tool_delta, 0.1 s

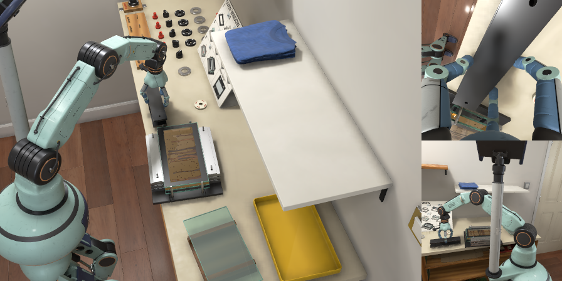R -267 1430 1577, -7 100 -2, 97 7 24, 71, tips 0 -41 149, 36 26 148, -37 26 149. Base. Camera 1491, -2 73 68, 100 3 0

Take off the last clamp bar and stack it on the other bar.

R500502516500500500485t500519496i496488499m504490499 B500500500
